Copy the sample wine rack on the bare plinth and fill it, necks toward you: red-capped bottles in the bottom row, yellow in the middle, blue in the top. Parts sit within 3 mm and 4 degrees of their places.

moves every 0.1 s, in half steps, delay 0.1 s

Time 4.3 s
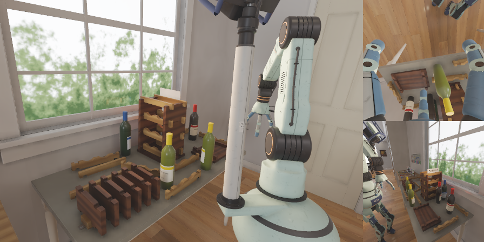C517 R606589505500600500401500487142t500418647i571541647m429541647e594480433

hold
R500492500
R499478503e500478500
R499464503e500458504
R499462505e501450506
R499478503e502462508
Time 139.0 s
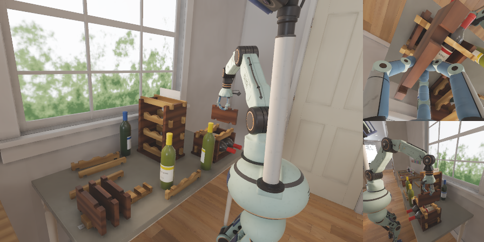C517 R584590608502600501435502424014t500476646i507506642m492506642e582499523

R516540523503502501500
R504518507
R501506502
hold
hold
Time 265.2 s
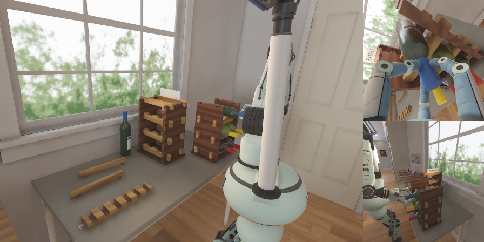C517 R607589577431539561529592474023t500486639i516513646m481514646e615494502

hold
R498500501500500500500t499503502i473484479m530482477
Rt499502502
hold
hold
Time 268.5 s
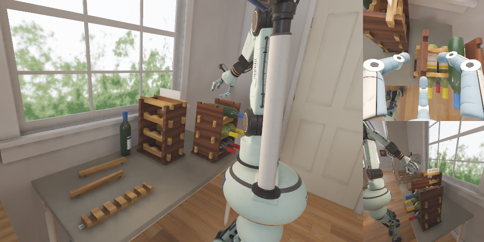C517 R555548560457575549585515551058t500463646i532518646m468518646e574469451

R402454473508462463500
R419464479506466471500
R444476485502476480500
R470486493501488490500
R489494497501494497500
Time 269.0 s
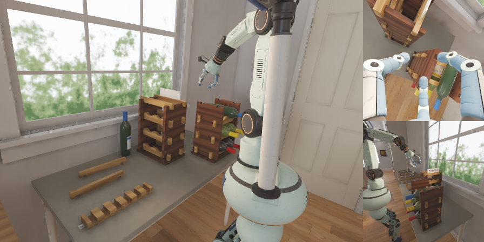C517 R534539554466584543568490573058t500463646i532518646m468518646e575469444

R497500499500498500500
hold
hold
hold
R502500499
hold
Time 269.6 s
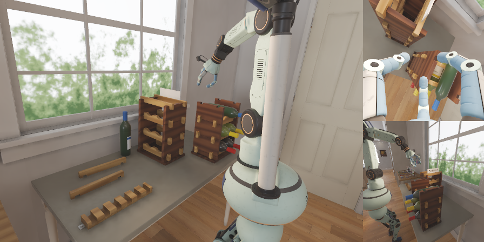C517 R533538554466584543567489574058t500463646i532518646m468518646e575469444

R502502499
hold
hold
hold
B505500500
B517500500
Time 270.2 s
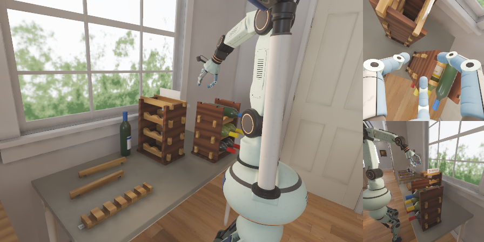C517 R534539553466584543567489574058t500463646i532518646m468518646e575469444

R495502503 B532501500
B545501500
B552501500
B554501500
B550500500
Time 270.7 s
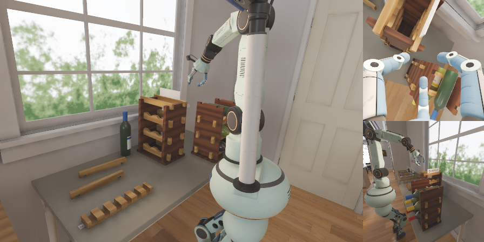C517 R517539562466584543567489574058t500463646i532518646m468518646e559469452

B539500500
B526500500
B511500500
hold
hold
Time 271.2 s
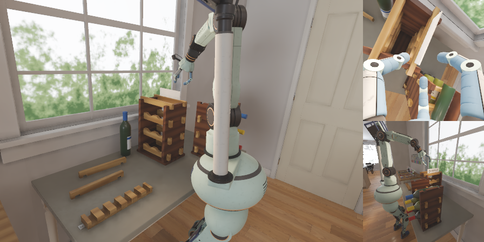C517 R499539571467584542567489574058t500463646i532518646m468518646e542469461

hold
hold
hold
hold
hold
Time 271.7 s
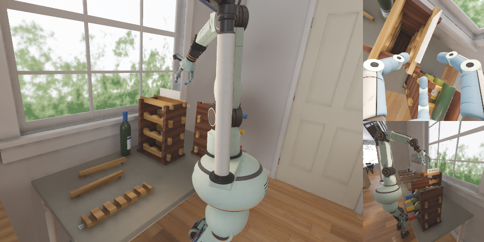C517 R501539570466584543567489574058t500463646i532518646m468518646e542469461

R469494491502488492500
R436488483502474485500
R407486474503462477500
R390490468503454475500
R382500466503450475500
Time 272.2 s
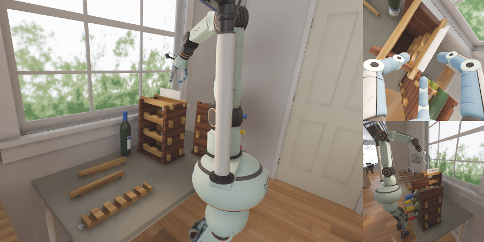C517 R488537566469587538551481584058t500463646i532518646m468518646e542469464

R379512466502450476500
R380524467501450478500
R380532467500450481500
R384538467499448482500
R385542469499448482500
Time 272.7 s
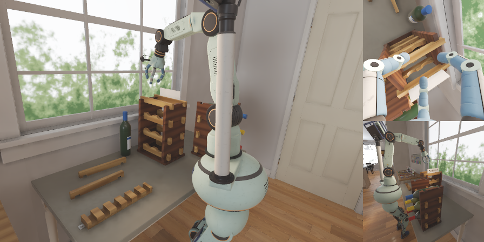C517 R456541557475593527502473596058t500463646i532518646m468518646e531472477

R391552474498450485500
R395566481496450486500
R409580496493452485500
R421594513493454485500
R439602534492458484500
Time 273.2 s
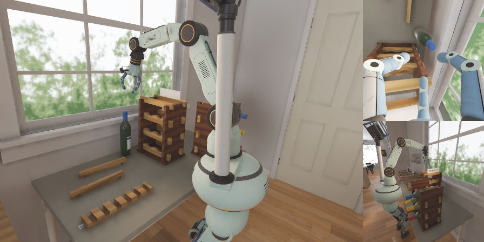C517 R427557550481597513453479586058t500463646i532518646m468518646e508483491

R456602550490464480500
R471596564490472480500
R484586570491480482500
R493562551496488489500
R498540524498494497500
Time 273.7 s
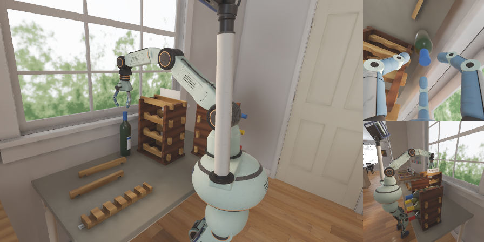C517 R416583564498600501427498568058t500463646i532518646m468518646e486512511

R500518507
R501506502
R500500500502502499500
hold
R500500500500500500500
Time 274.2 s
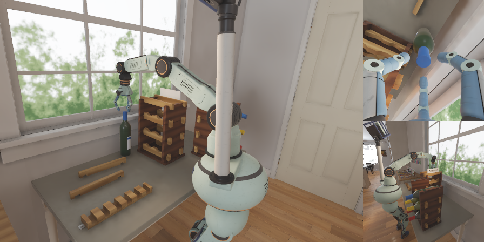C517 R416589567500600500425500566058t500463646i532518646m468518646e484518514

hold
R500504500t500504500i496498500m504498500
R499520498
R499540498t500504500m503498500
R499548498t500505499i493496498m507496498
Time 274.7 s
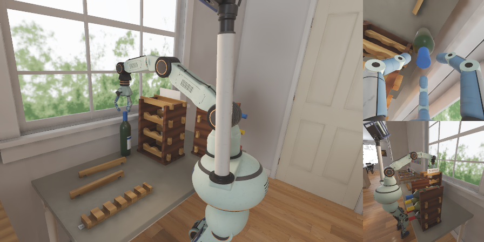C517 R416591567500600500425500566052t500466646i529517646m471517646e484519514

R499546498t500504500i496498500m503498500
R500542500t500504501i497498501m503498501
R502536499t500503501i498499501m502499501
R500520500t500502499i497498499m503498499
Rt500511496i486492494m514492494
